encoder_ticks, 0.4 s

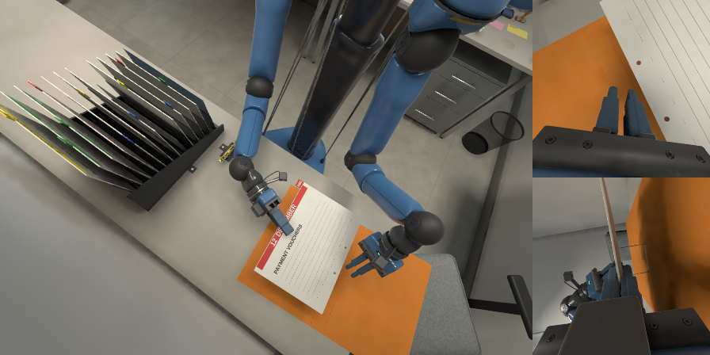R joints -35 20 78 74 -49 14, 505 277 85, 14 98 -11, 3 -12 -99, 7. L joints 47 12 121 25 -108 122, 449 484 81, 53 -2 -85, -34 -92 -20, 13. Torso joints 607. Base. Camera 681 260 760, -34 -19 -92, -69 71 11
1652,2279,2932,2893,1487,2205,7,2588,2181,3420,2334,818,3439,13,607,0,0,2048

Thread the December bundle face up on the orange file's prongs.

1669,2287,2975,2846,1453,2267,0,2583,2186,3413,2330,829,3445,13,607,0,0,2048
